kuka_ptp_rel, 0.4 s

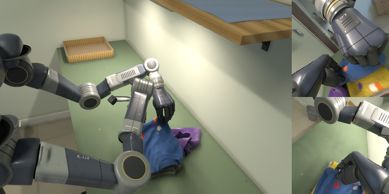R joints 5 71 -71 73 77 -76 -25, 472 91 927, -1 -18 -98, 6 98 -18, 2, tips 15 32 125, 24 49 125, 3 50 126, -13 47 122, -28 49 109. L joints 10 55 -13 52 62 -97 -76, 591 91 926, 1 -24 -97, -5 97 -24, 4, tips 14 -34 125, 19 -53 126, 4 -52 126, -13 -48 122, -28 -49 110. Torso joints 569. Base. Camera 284 -615 1563, 26 79 -56, 95 -31 1

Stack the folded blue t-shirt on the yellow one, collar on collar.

R: PTP_REL {A1 -4.31, A2 -0.50, A3 -1.32, A4 -4.60, A5 -1.74, A6 0.87, A7 0.19}
R: GRIP(0.0)
L: PTP_REL {A1 1.67, A2 -1.56, A3 0.85, A4 -2.64, A5 0.84, A6 0.64, A7 -4.73}
L: GRIP(0.0)
